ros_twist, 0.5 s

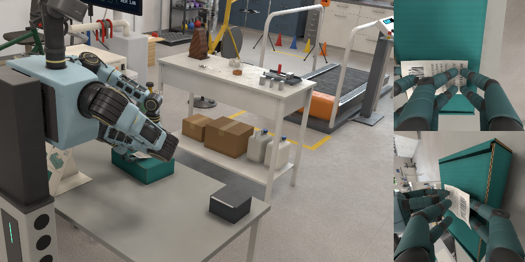R 421 9 103, 76 -7 -64, -64 5 -77, 26, tips 18 -21 131, 19 21 131, -19 23 130, -19 -21 131. L 504 1 92, 0 0 -100, 100 -9 0, 3, tips 19 9 131, 19 -10 131, -19 -10 131, -19 9 131. Base. Camera -728 -1196 968, 72 56 -41, 64 -77 7

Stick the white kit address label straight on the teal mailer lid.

right_twist: {linear: {x: 0.000, y: 0.000, z: 0.003}, angular: {x: 0.00, y: 0.00, z: 0.00}}
right_gripper: {position: 0.026}
right_thumb: {thumb_x: 0.000, thumb_y: 0.000, thumb_z: 0.000}
right_index: {index_x: 0.000, index_y: 0.000, index_z: 0.000}
right_middle: {middle_x: 0.000, middle_y: 0.000, middle_z: 0.001}
right_ring: {ring_x: 0.000, ring_y: 0.000, ring_z: 0.000}
left_twist: {linear: {x: -0.001, y: 0.001, z: -0.001}, angular: {x: 0.00, y: 0.00, z: 0.00}}
left_gripper: {position: 0.006}
left_thumb: {thumb_x: 0.000, thumb_y: 0.001, thumb_z: 0.002}
left_index: {index_x: 0.000, index_y: 0.000, index_z: 0.000}
left_middle: {middle_x: 0.000, middle_y: 0.000, middle_z: 0.000}
left_ring: {ring_x: 0.000, ring_y: 0.002, ring_z: 0.000}
cmd_vel: {linear: {x: 0.000, y: 0.000}, angular: {z: 0.000}}
